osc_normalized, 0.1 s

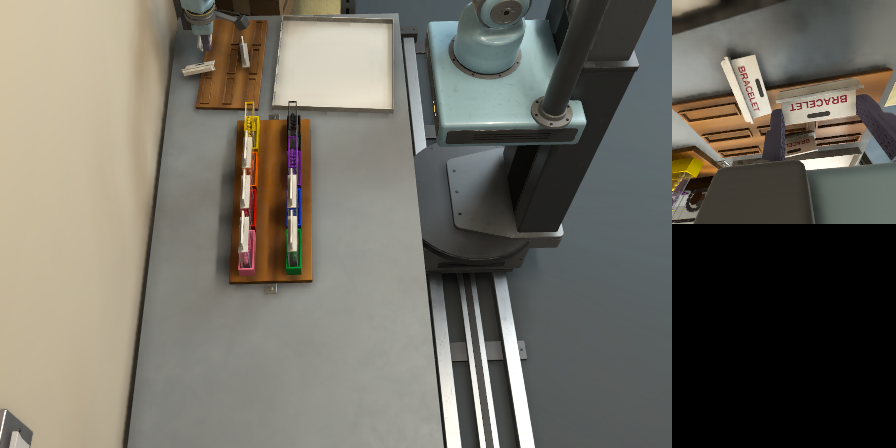R 698 -21 55, 1 -4 -100, 1 -100 4, 69. Base. Camera 440 1237 1281, -2 -53 -85, -100 3 0

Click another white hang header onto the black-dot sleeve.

[-0.059, 0.118, 0.077, -0.119, 0.069, 0.172, -0.64, 0.000, 0.000, 0.000]
